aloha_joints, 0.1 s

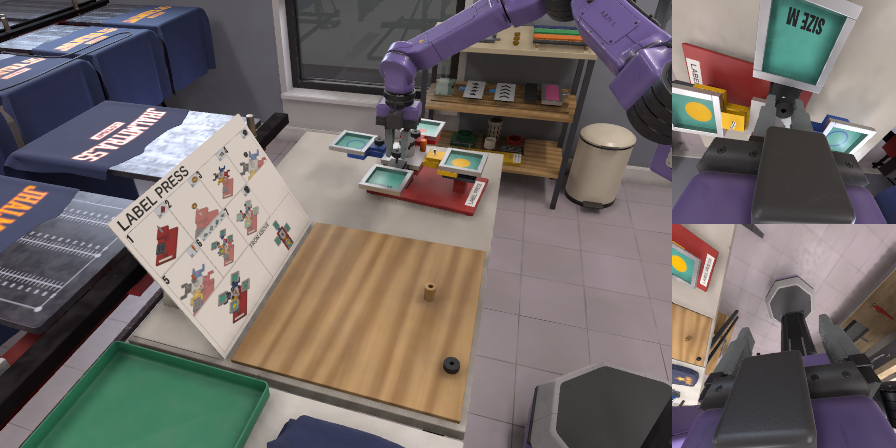R joints 128 20 89 101 89 115 -136, 358 11 389, 0 0 -100, 0 -100 0, 94. L joints 118 -5 -46 83 70 -69 102, 524 474 132, 0 0 -100, 66 76 0, 25. Torso joints 767. Base. Camera -416 963 693, 76 -27 -59, -35 -93 -4
[2.053, -0.087, -0.809, 1.444, 1.228, -1.199, 1.788, 0.26, 2.236, 0.343, 1.548, 1.769, 1.558, 2.012, -2.367, 1.00, 0.767, 0.000, 0.000, 0.000]

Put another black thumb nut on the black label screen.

[2.018, -0.102, -0.836, 1.439, 1.281, -1.212, 2.140, 0.00, 2.237, 0.343, 1.548, 1.769, 1.559, 2.013, -2.367, 1.00, 0.767, 0.000, 0.000, 0.000]
